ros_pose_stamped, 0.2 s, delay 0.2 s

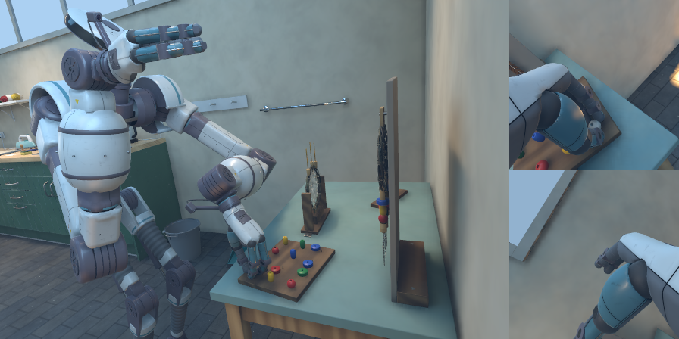R 739 -226 596, 73 68 3, 68 -72 -9, 119, tips 21 -14 152, 30 130 154, 6 130 155. L 678 -92 35, 0 0 -100, -99 17 0, 10, tips 22 -42 153, 34 -71 155, 9 -73 154. Base. Camera 1161 -660 501, -58 77 -25, 81 57 -13
right_pose: {position: {x: 0.7393, y: -0.2258, z: 0.5959}, orientation: {x: -0.658, y: -0.228, z: -0.655, w: 0.293}}
right_gripper: {position: 0.1190}
right_thumb: {thumb_x: 0.0213, thumb_y: -0.0136, thumb_z: 0.1519}
right_index: {index_x: 0.0300, index_y: 0.1296, index_z: 0.1536}
right_middle: {middle_x: 0.0057, middle_y: 0.1303, middle_z: 0.1545}
left_pose: {position: {x: 0.6776, y: -0.0924, z: 0.0348}, orientation: {x: 0.645, y: -0.765, z: -0.001, w: 0.001}}
left_gripper: {position: 0.0101}
left_thumb: {thumb_x: 0.0215, thumb_y: -0.0417, thumb_z: 0.1528}
left_index: {index_x: 0.0338, index_y: -0.0710, index_z: 0.1545}
left_middle: {middle_x: 0.0090, middle_y: -0.0733, middle_z: 0.1543}
base: {forward: 0.0000, left: 0.0000, turn_left: 0.000}

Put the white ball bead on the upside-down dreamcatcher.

right_pose: {position: {x: 0.7394, y: -0.2258, z: 0.5958}, orientation: {x: -0.658, y: -0.228, z: -0.655, w: 0.293}}
right_thumb: {thumb_x: 0.0212, thumb_y: -0.0135, thumb_z: 0.1519}
right_index: {index_x: 0.0300, index_y: 0.1295, index_z: 0.1536}
right_middle: {middle_x: 0.0057, middle_y: 0.1302, middle_z: 0.1545}
left_pose: {position: {x: 0.6767, y: -0.0827, z: 0.0758}, orientation: {x: 0.645, y: -0.765, z: -0.001, w: 0.001}}
left_gripper: {position: 0.0000}
left_thumb: {thumb_x: 0.0222, thumb_y: -0.0526, thumb_z: 0.1495}
left_index: {index_x: 0.0327, index_y: -0.0652, index_z: 0.1522}
left_middle: {middle_x: 0.0086, middle_y: -0.0679, middle_z: 0.1520}
base: {forward: -0.0001, left: 0.0000, turn_left: 0.000}
